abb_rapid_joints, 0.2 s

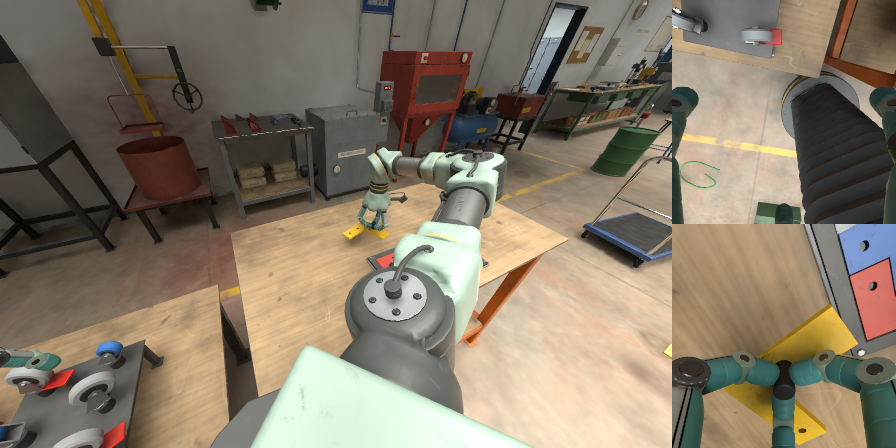R joints 74 108 -89 81 -109 91 40, 184 -728 79, 0 1 -100, 10 100 1, 10, tips 0 -13 132, 11 7 133, -11 6 133. L joints 109 19 -89 99 -109 115 -47, 451 33 262, 0 0 -100, 0 -100 0, 142, tips 0 82 147, 71 -41 147, -71 -41 147. Torso joints 411. Base. Head -67 37. Camera 59 -84 580, 31 -73 -61, -92 -39 0
T_ROB_R: MoveAbsJ [73.8,108.4,-89.4,80.9,-109.0,91.2,39.9], vmax, fine, tool0;
T_ROB_R: g_MoveTo 10.1;
T_ROB_R: Set_thumb [0.0,-13.1,132.1];
T_ROB_R: Set_index [11.5,6.7,132.5];
T_ROB_R: Set_middle [-11.4,6.0,132.7];
T_ROB_L: MoveAbsJ [109.0,18.7,-89.4,99.1,-109.1,114.7,-46.8], vmax, fine, tool0;
T_ROB_L: g_MoveTo 142.1;
T_ROB_L: Set_thumb [0.0,82.0,146.6];
T_ROB_L: Set_index [71.1,-41.1,146.5];
T_ROB_L: Set_middle [-71.1,-41.0,146.5];
Set_torso [411.4];
Set_base [0.0,0.0,0.0];
Set_head [-66.9,37.1];

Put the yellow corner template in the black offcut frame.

T_ROB_R: MoveAbsJ [72.0,115.1,-91.9,80.2,-103.8,88.9,3.3], vmax, fine, tool0;
T_ROB_R: g_MoveTo 0.0;
T_ROB_R: Set_thumb [0.0,3.9,119.0];
T_ROB_R: Set_index [-12.6,-7.2,109.3];
T_ROB_R: Set_middle [13.4,-7.0,108.6];
T_ROB_L: MoveAbsJ [109.0,18.6,-89.4,98.9,-109.1,114.7,-47.0], vmax, fine, tool0;
Set_base [0.1,0.1,0.0];
